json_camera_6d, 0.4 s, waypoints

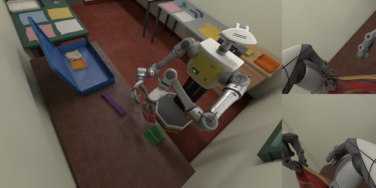R 14 38 867, 43 88 -20, -80 27 -54, 69, tips 12 8 134, 26 93 136, 7 93 135, -11 44 72. L 57 90 790, -10 80 59, 74 -34 59, 0, tips 17 -40 135, 26 -54 136, 8 -55 136, -11 -47 60. Base. Camera 1776, 14 -53 -84
{"right": {"position": [0.014, 0.038, 0.867], "rotation": [0.424, -0.395, -0.815, -0.795, 0.269, -0.544], "gripper": 0.069, "thumb": [0.012, 0.008, 0.134], "index": [0.026, 0.093, 0.136], "middle": [0.007, 0.093, 0.135], "ring": [-0.011, 0.044, 0.072]}, "left": {"position": [0.057, 0.090, 0.790], "rotation": [-0.668, -0.492, 0.558, 0.737, -0.337, 0.586], "gripper": 0.000, "thumb": [0.017, -0.040, 0.135], "index": [0.026, -0.054, 0.136], "middle": [0.008, -0.055, 0.136], "ring": [-0.011, -0.047, 0.060]}, "base": [0.000, 0.000, 0.000]}

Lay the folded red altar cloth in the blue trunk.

{"right": {"position": [0.047, 0.092, 0.856], "rotation": [0.428, -0.396, -0.812, -0.797, 0.258, -0.546], "gripper": 0.069, "thumb": [0.012, 0.009, 0.134], "index": [0.026, 0.093, 0.136], "middle": [0.007, 0.092, 0.135], "ring": [-0.011, 0.044, 0.072]}, "left": {"position": [0.057, 0.090, 0.790], "rotation": [-0.668, -0.492, 0.558, 0.737, -0.337, 0.586], "gripper": 0.000, "thumb": [0.020, -0.061, 0.127], "index": [0.023, -0.044, 0.132], "middle": [0.006, -0.045, 0.131], "ring": [-0.011, -0.047, 0.060]}, "base": [0.000, 0.000, 0.000]}
